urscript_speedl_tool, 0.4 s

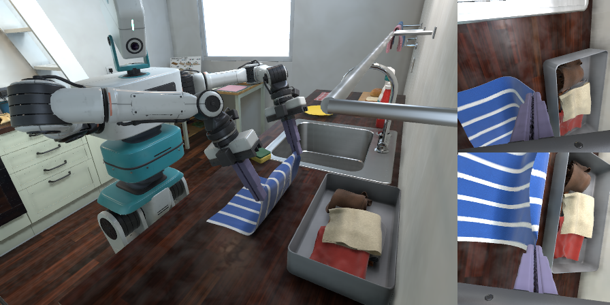R 53 391 551, 44 90 -7, 78 -41 -47, 3. L 202 395 790, 22 89 -40, 78 -40 -47, 2. Base. Camera 1444, -3 44 90, 100 6 0

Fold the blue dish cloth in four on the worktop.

speedl(in_tool([-0.002, -0.063, 0.021, 0.06, 0.01, 0.01]), a=5) # right
rq_move(246) # right
speedl(in_tool([0.003, -0.065, 0.018, 0.06, 0.00, -0.01]), a=5) # left
rq_move(247) # left
set_base([0.000, 0.000, 0.000])
